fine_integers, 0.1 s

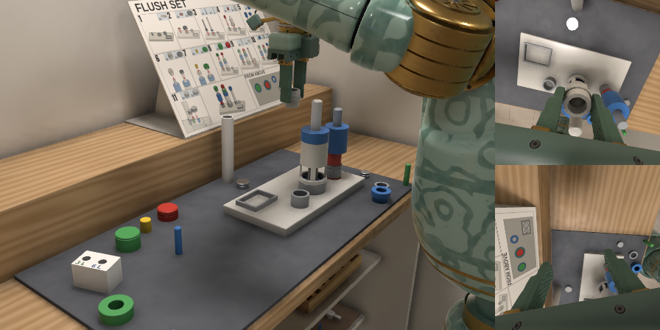R 560 -148 298, -1 0 -100, -88 -47 1, 68. L 439 81 223, 0 1 -100, 19 -98 -1, 34. Base. Camera -264 810 483, 70 -61 -38, -66 -75 1
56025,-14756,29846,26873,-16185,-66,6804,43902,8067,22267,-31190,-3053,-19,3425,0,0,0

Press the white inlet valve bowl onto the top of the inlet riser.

56014,-14758,29853,26880,-16189,-68,6804,42639,2971,24005,-31274,-3048,-27,2429,12,1,-2
